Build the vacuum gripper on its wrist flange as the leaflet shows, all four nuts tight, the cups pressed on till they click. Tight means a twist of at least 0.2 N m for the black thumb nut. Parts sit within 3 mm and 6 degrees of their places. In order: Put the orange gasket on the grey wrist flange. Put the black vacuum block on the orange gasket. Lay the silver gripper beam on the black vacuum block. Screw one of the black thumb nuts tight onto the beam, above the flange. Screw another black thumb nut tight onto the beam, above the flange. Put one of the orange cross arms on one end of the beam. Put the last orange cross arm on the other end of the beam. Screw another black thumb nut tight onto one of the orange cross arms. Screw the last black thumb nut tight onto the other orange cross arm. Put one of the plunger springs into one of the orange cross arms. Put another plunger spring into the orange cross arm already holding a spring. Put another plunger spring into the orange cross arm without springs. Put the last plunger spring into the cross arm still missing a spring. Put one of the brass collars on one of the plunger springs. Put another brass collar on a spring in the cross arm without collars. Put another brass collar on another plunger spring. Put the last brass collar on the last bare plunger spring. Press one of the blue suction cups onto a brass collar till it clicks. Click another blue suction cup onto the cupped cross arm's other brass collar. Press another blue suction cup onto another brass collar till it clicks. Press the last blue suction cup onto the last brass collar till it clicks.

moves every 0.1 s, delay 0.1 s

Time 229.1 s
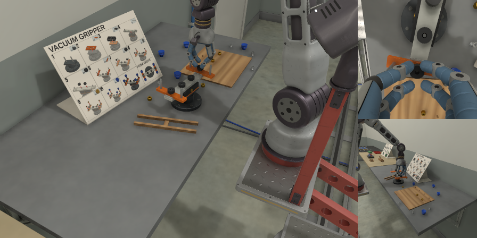C540 R519650515499600500404500528008t518488646i518512646m482513646r482487646e569534456

R500500500500443500500
R500500500500443500500
R500500500500443500500
R500500500500443500500
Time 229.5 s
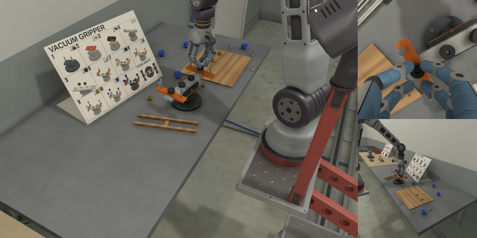C540 R519651515500600500415500447008t518488646i518512646m482513646r482487646e569534456

R500500500500443500500
R500502500500445500500
R500508500500456500500
R500514500500470500500
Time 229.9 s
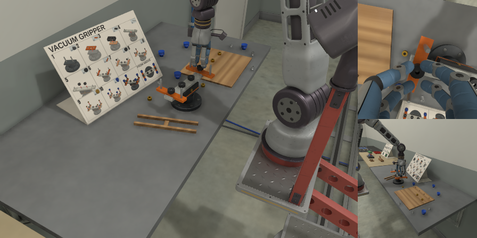C540 R519651515500600500479500402008t518488646i518512646m482513646r482487646e569534456

R500511500500484500500
R500504500
hold
hold
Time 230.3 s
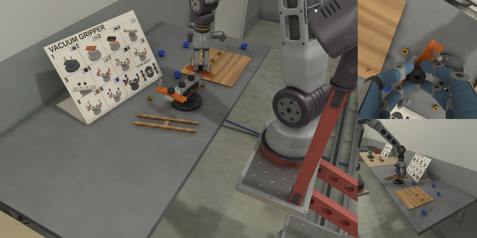C540 R519655515500600500499500400008t518488646i518512646m482513646r482487646e567534458

hold
R500500500500501500500t500501500i500499500m500499500r500501500
R500500500500502500500t500504500i500496500m500495500r500504500
R500500500500504500500
R500500500500510500500t500504500i500496500m500495500r500504500
R500500500500529500500t500498500i500501500m500495500r500504500
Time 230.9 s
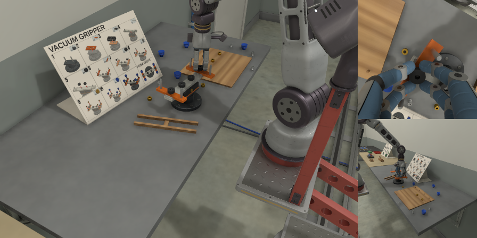C540 R519655515500600500496500400004t518490646i518510647m482510647r482490646e567534458

R500500500500549500500i500501500m500495500r500504500
R500501500500558500500t500503499i500496499m500496498r500503499
R500501500500560500500t500511496i500487494m500487493r500511494
R500500500500561500500t500517493i500479490m500480488r500518490
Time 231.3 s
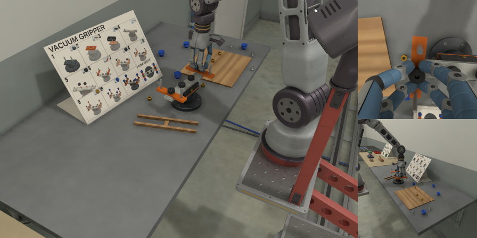C540 R519655515500600500440500420005t518489647i518510646m482507647r482493647e567534458

R500500500500561500500t500515493i500479489m500478488r500520489
R500499500500560500500t500514493
R500499500500560500500m500479488
R500499500500561500500
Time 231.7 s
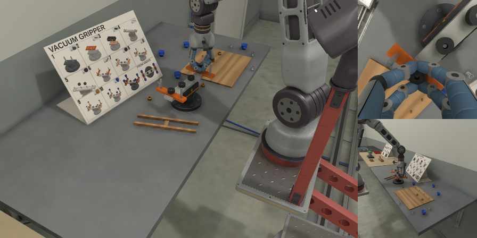C540 R519655515500600500401500485000t519494645i518505645m482505646r482495645e567534458

R500499500500561500500
R500499500500561500500
R500499500500560501500
R500499500500560501500
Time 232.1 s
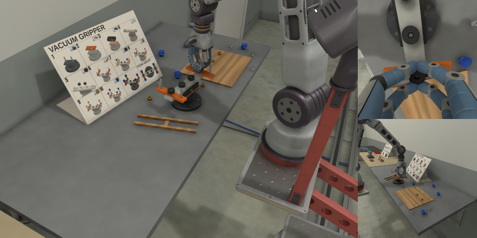C540 R519655515500600500434500575000t519494645i518505645m482505646r482495645e567535458

R500499500500561500500
R500500500500561500500
R500500500500561500500
R500499500500561500500
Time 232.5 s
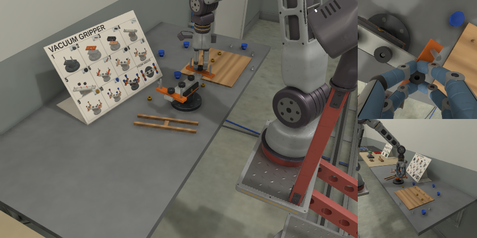C540 R519655515500600500516500599000t519494645i518505645m482505646r482495645e567535458

R499499500500560500500
R499499500500560500500
R499500500500561500500
R500500500500561500500
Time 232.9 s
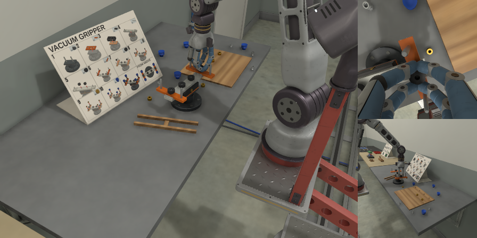C540 R519655515500600500580500560000t519494645i518505645m482505646r482495645e567535458

R500499500501560500500
R499499500500560500500
R499499500500557500500
R500499500500537500500
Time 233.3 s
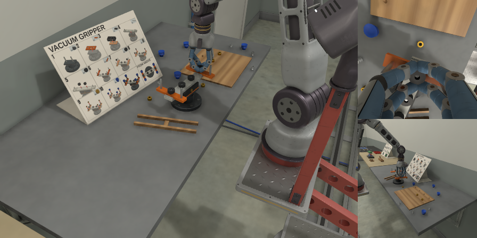C540 R519655515500600500597500476000t519495645i518505645m482505646r482495645e567535458

hold
R500499500500502500500
hold
hold
R499499500500499500500t500508495i500486493m500485492r500513493
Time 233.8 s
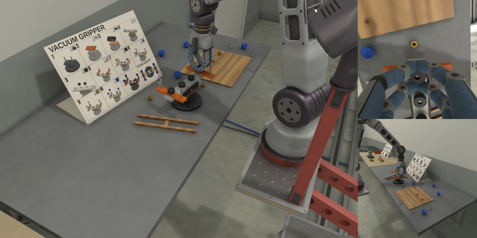C540 R519655515500600500578500437000t519495645i518505645m482505646r482495645e567534458

R500498500500497500500t500500499i500498498m500497497r500502498
R500491500500490500500t500494501i500506501m500506500r500494501
R500485501500481500500t500494501i500507501m500507500r500493501
R500487500500465500500t499495501m500506501
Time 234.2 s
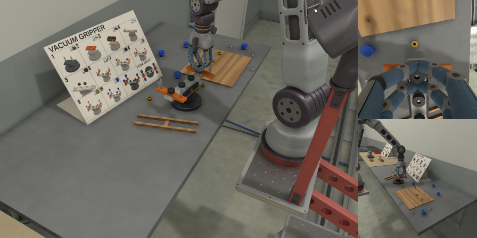C540 R519654515500600500582500442000t519492645i518507645m482507645r482493645e568534457

R500495500500451500500i500503501r500497501
R500500500500444500500m500501501
R500501500500443500500
R500501500500443499500
